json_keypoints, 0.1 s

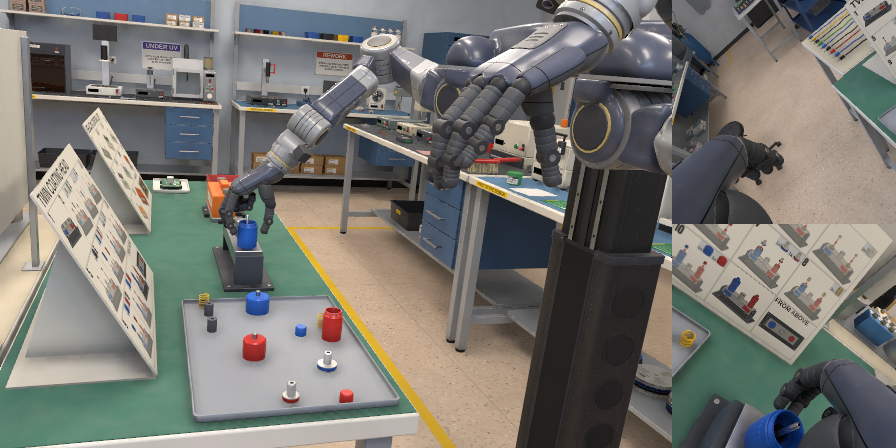R 476 -317 975, -1 -1 -100, 100 -7 -1, 47, tips 15 16 124, 24 78 125, 6 78 126, -10 40 66, -21 39 59. L 361 380 1227, 0 0 -100, -100 0 0, 96, tips 15 12 123, 21 -106 124, 4 -106 125, -13 -107 122, -28 -104 102. Base. Camera 664 867 1314, -29 -92 -26, -96 28 8
{"right": {"points": [476.9, -316.3, 1094.9, 442.6, -315.1, 975.1, 509.1, -319.5, 974.6], "thumb": [15.0, 15.9, 124.4], "index": [24.1, 77.6, 125.3], "middle": [6.4, 77.6, 125.7], "ring": [-9.9, 40.1, 65.9], "little": [-21.1, 38.8, 59.4]}, "left": {"points": [361.3, 380.0, 1346.5, 302.9, 380.4, 1226.7, 418.9, 379.9, 1226.4], "thumb": [15.1, 12.0, 123.1], "index": [21.1, -105.7, 124.2], "middle": [4.0, -106.2, 125.3], "ring": [-12.5, -106.9, 121.5], "little": [-28.1, -104.4, 102.2]}, "base": [0.0, 0.0, 0.000]}

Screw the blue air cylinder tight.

{"right": {"points": [478.0, -317.7, 1094.5, 444.4, -322.6, 974.7, 510.4, -312.8, 974.4], "thumb": [14.5, 15.9, 124.4], "index": [24.1, 77.8, 125.4], "middle": [6.4, 77.7, 125.7], "ring": [-9.9, 40.1, 66.0], "little": [-21.4, 39.1, 59.1]}, "left": {"points": [361.7, 379.7, 1346.3, 303.2, 380.3, 1226.5, 419.2, 379.8, 1226.1]}, "base": [0.1, 0.0, 0.000]}
